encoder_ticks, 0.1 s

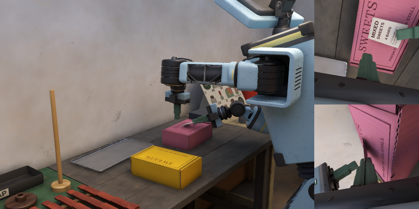R joints 14 2 -26 122 2 -46 97, 473 -35 103, 83 44 -33, -37 1 -93, 0. L joints 110 12 -100 77 91 -79 -25, 536 27 133, 3 0 -100, -100 0 -3, 0. Torso joints 459. Base. Camera -307 1321 572, 58 -78 -24, -81 -59 -2
2210,2068,1758,3440,2076,1527,3155,0,3300,2182,910,2928,3082,1144,1768,0,459,0,0,2048

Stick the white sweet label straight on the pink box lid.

2203,2072,1759,3427,2078,1548,3152,0,3282,2136,911,2891,3071,1149,1778,0,459,0,0,2048
